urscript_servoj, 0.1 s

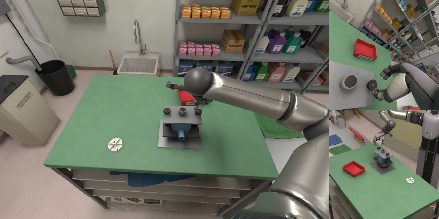R joints 105 75 83 121 -119 -103 100, 451 -305 188, 0 0 -100, 52 -85 0, 34, tips 13 16 104, 20 63 105, 5 64 105, -9 34 55. Torso joints 826. Base. Head -22 48. Camera 124 -32 617, 62 -25 -74, -38 -93 0
servoj([1.8310, 1.3004, 1.4431, 2.1189, -2.0832, -1.7893, 1.7446])
rq_move(146)
set_thumb([0.013, 0.016, 0.104])
set_index([0.020, 0.063, 0.105])
set_middle([0.005, 0.064, 0.105])
set_ring([-0.009, 0.034, 0.055])
set_torso([0.826])
set_base([0.000, 0.000, 0.0000])
set_head([-0.3855, 0.8369])

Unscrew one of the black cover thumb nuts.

servoj([1.8307, 1.3011, 1.4440, 2.1188, -2.0826, -1.7889, 1.7428])
rq_move(150)
set_thumb([0.013, 0.014, 0.104])
set_index([0.020, 0.064, 0.105])
set_ring([-0.009, 0.034, 0.056])
set_base([0.000, 0.000, 0.0001])
